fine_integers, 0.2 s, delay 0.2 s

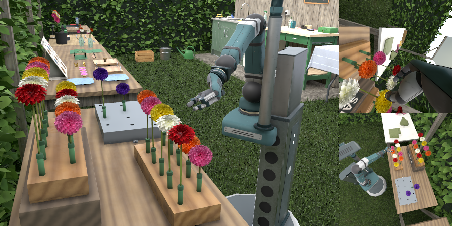R 36 643 236, 51 73 -46, -80 60 5, 20, tips 15 23 124, 15 71 125, 6 44 74. Base. Camera -477 1546 581, 53 -78 -34, -83 -56 1
3588,64315,23649,-9161,19006,6242,1991,1516,2259,12432,1540,7146,12546,619,4352,7410,0,0,0

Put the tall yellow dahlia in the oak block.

2496,62867,24966,-9421,18991,6259,2036,1530,2222,12434,1479,7165,12545,614,4304,7382,-2,1,4
